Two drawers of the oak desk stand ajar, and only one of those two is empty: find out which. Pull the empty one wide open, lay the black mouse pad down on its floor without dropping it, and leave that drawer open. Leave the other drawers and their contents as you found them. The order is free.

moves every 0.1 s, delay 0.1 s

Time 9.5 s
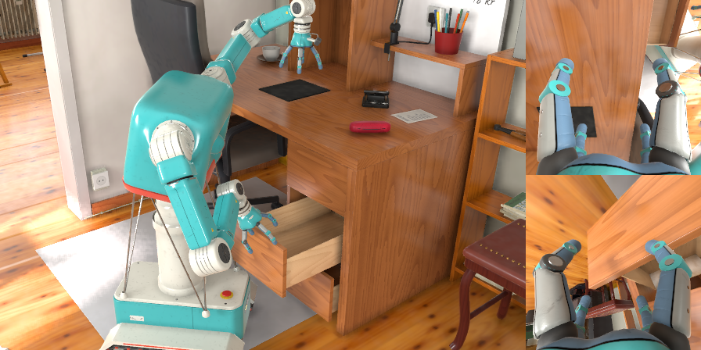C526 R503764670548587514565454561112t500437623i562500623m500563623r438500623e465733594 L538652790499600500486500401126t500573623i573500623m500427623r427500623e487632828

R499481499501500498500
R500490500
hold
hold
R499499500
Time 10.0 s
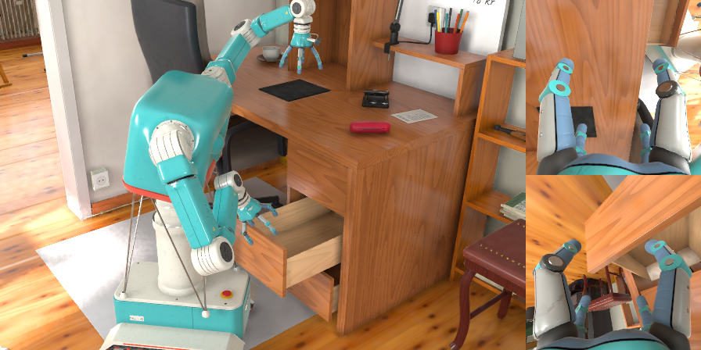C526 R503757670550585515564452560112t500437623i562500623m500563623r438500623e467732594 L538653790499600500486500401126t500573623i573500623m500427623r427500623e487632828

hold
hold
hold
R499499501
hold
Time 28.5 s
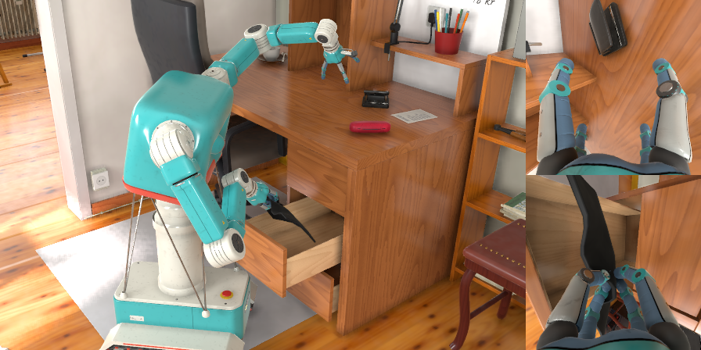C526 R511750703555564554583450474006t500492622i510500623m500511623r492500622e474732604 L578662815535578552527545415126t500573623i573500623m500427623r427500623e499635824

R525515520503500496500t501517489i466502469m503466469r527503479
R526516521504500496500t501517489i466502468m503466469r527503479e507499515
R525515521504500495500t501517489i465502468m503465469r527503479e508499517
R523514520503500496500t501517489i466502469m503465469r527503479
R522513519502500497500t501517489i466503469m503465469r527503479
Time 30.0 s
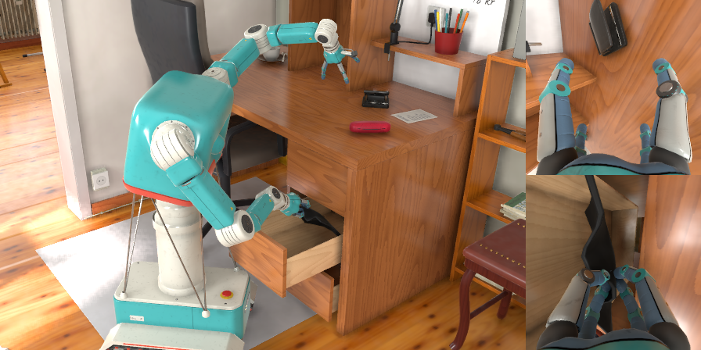C526 R541771726562552559577443470006t500492622i510500623m500511623r492500622e481731629 L578662815535578552527545415126t500573623i573500623m500427623r427500623e499635824

R486519489494500507500t501517489i465503468m503465468r526503480
R485521489494500508500t501517489i466503468m503465468r526503480
R485521489493500509500t501517489i466503468m503466469r526503480
R485522489492500510500t501517489i466503469m503465469r526503480
R486522489492500510500t501516489i466503468m503465468r526503480e507495500
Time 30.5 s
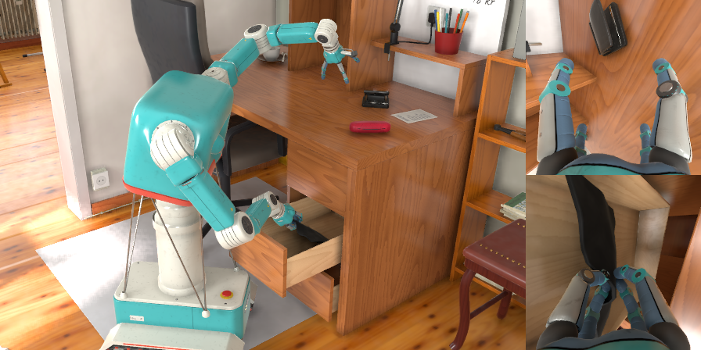C526 R533782720553567552585453476006t500492622i510500623m500511623r492500622e481731626 L578662815535578552527545415126t500573623i573500623m500427623r427500623e498635824

R487523490492500511500t501516489i466503468m503465468r526503480e508495502
R489523491491499511500t501516490i466503469m503465469r526504481
R489524493491499511500t501516490i466503469m503465469r526504481
R491524494491500511500t501516489i466503468m503465468r526504480
R493524494491500511500t501516490i466503468m503465468r526504481
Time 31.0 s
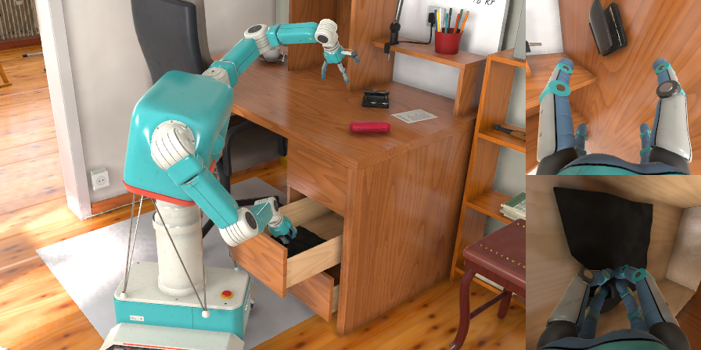C526 R526796715537584540593468482006t500492622i510500623m500511623r492500622e484729628 L578662815535578552527545415126t500573623i573500623m500427623r427500623e499635824

R495518496493500509500t501516490i466503468m503465469r526504481
R496512497495500506500t501516490i466503469m503466469r525504481
Rt500522484i469500475m500468475r530500475
hold
hold
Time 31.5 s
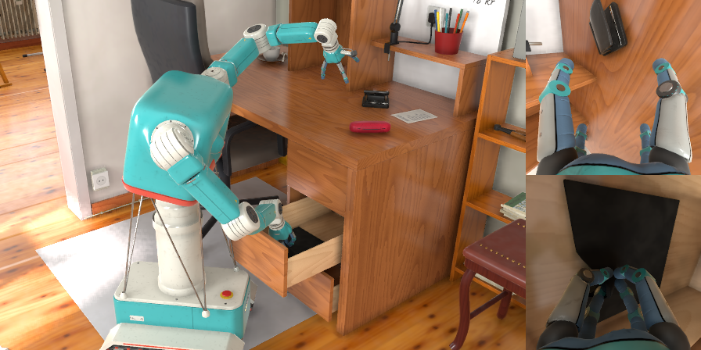C526 R525802714528590534596476485007t500490623i510500623m500511623r491500623e485728633 L578662815535578552527545415126t500573623i573500623m500427623r427500623e499635824

hold
Rt500516490i477500485m500477485r522500485
Rt500504498i494500497m500494497r506500497
Rt500499500i501500500m500501500r499500500
Rt500498500i503500500m500503500r498500500
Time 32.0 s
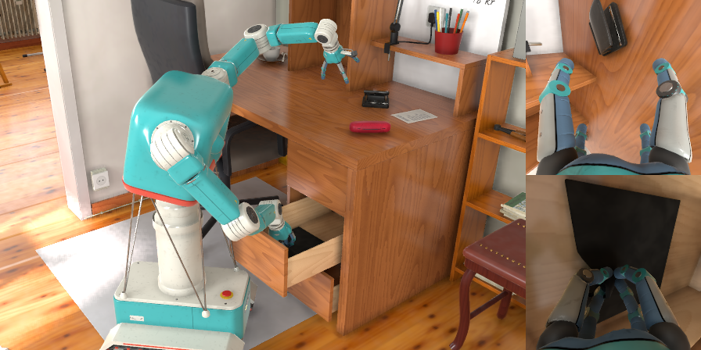C526 R525802714528590534596476485009t500489624i510500623m500511623r489500624e485728633 L578662815535578552527545415126t500573623i573500623m500427623r427500623e499635824

Rt500498499i504500500m500504500r498500499
Rt500495499i506500500m500506501r495500499
R499503499t500486499i514500500m500515501r486500499
Rt500485500i514500501m500516502r484500500
Rt500490500i509500501m500511501r490500501
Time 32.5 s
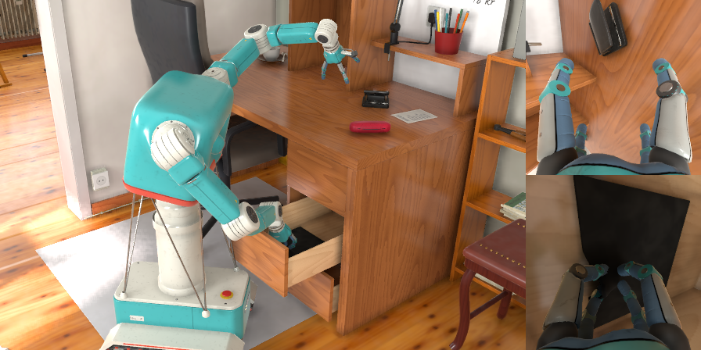C526 R524804713527591532596477485029t500479623i520500622m500521623r481500622e484728634 L578662815535578552527545415126t500573623i573500623m500427623r427500623e499635824

Rt500498501i503500501m500502501r497500501
Rt500502500m500498500
hold
R500499499499500501500t500502500
R499501499497500504500
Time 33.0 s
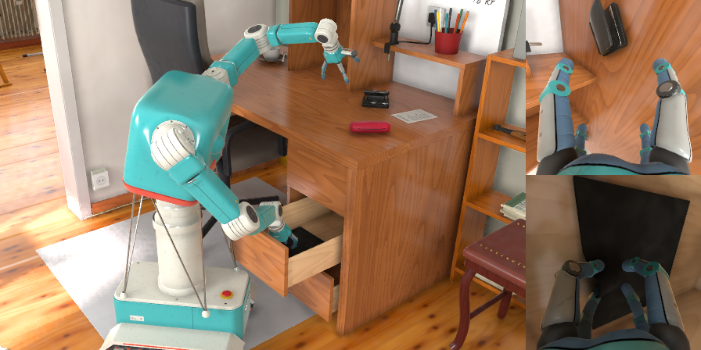C526 R524804714526591532596478485038t500474623i525500623m500526623r475500623e484728634 L578662815535578552527545415126t500573623i573500623m500427623r427500623e498635824

R497502498495500506500
R493501495495500507500t500501500
R491499493494500507500
R490497493494500507500
R491492494496500506500t500494500i505500500m500504500r495500500
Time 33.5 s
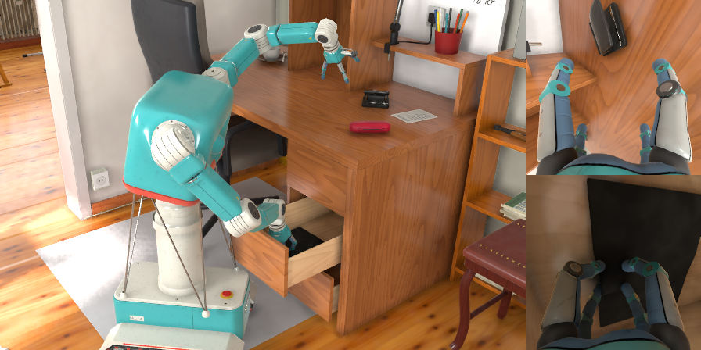C526 R521805711515596524598488486038t500475623i525500623m500526623r475500623e486726637 L578662815535578552527545415126t500573623i573500623m500427623r427500623e498635824

R494478495t500484499i514500500m500514499r486500500e509495489
R498464498500500499500e513493484
R501456500502500497500t500491500m500510500e513493482
R502453501504500495500t500498500m500504500e511493483
R502451502505500493500m500501500e510493483
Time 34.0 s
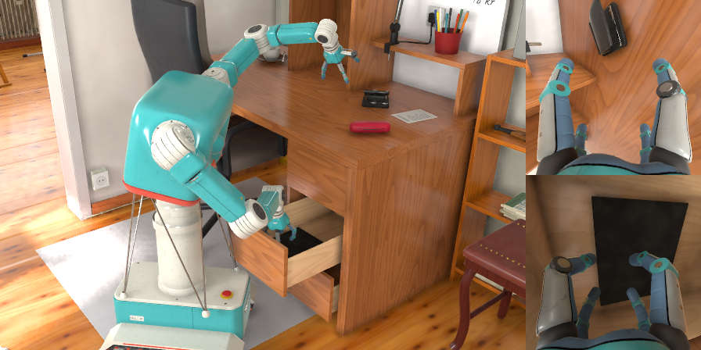C526 R520789710514596524598489487066t500460623i538500624m500539623r462500623e490724631 L578662815535578552527545415126t500573623i573500623m500427623r427500623e499635824

R502451503506501492500e509493485
R502452502507500492500
R502452502507500491500
R502453502507500491500
R502457502506500492500e508492493
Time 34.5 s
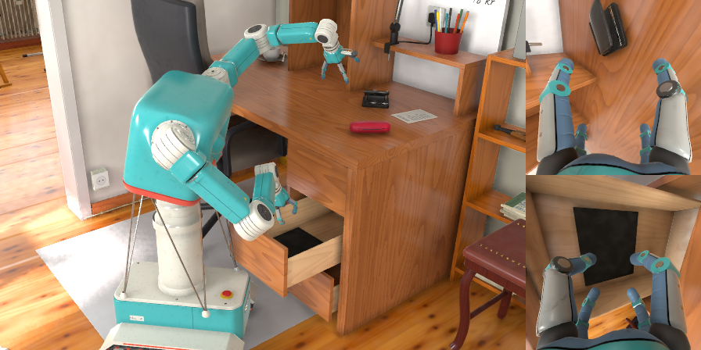C526 R521764711529589534596475484066t500461623i539500623m500539623r461500623e495720622 L578662815535578552527545415126t500573623i573500623m500427623r427500623e498635824

R502468501504500494500e507493495
R501480501503500496500e504496498
R500490500e502498498
hold
hold
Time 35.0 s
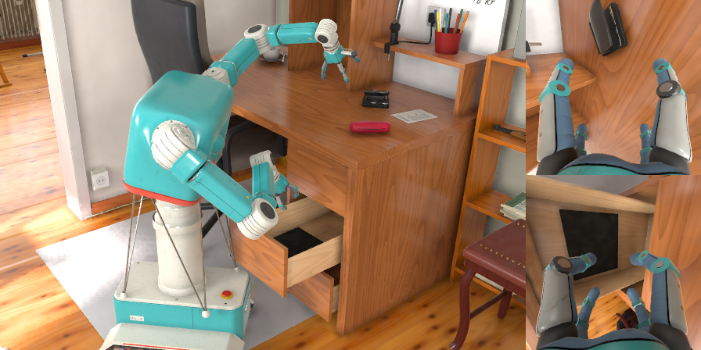C526 R522751712536584540593468483066t500461623i539500623m500539623r461500623e497718620 L578662815535578552527545415126t500573623i573500623m500427623r427500623e498635824

hold
hold
hold
R499500500
hold
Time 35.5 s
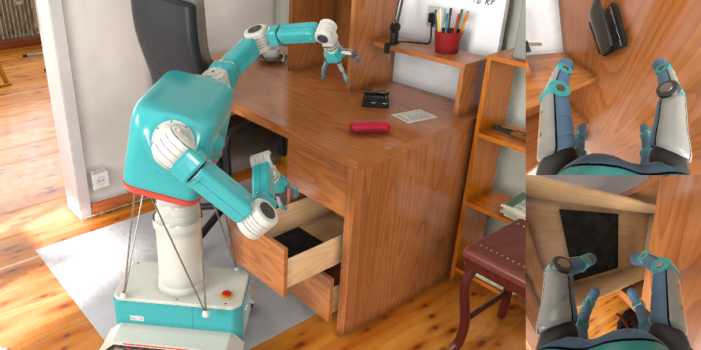C526 R522752712536584540593468483066t500461623i539500623m500539623r461500623e497718620 L578662815535578552527545415126t500573623i573500623m500427623r427500623e498635824

hold
hold
hold
hold
hold
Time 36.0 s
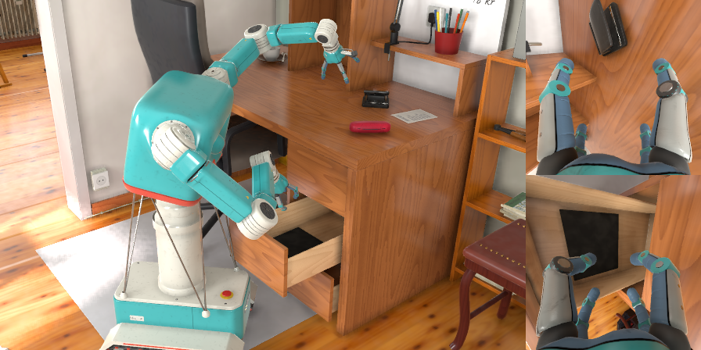C526 R522752712536584540593468483066t500461623i539500623m500539623r461500623e497718620 L578662815535578552527545415126t500573623i573500623m500427623r427500623e498635824

hold
hold
hold
hold
hold
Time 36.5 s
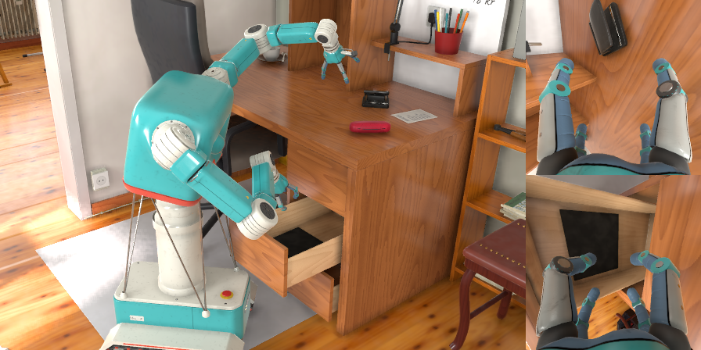C526 R522752712536584540593468483066t500461623i539500623m500539623r461500623e497718620 L578662815535578552527545415126t500573623i573500623m500427623r427500623e498635824

hold
hold
hold
hold
hold
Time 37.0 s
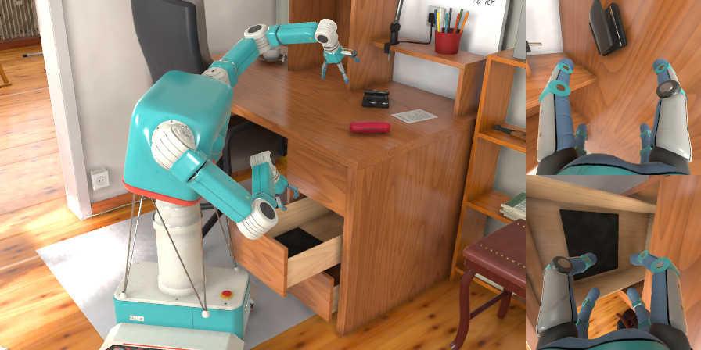C526 R522752712536584540593468483066t500461623i539500623m500539623r461500623e497718620 L578662815535578552527545415126t500573623i573500623m500427623r427500623e498635824

done
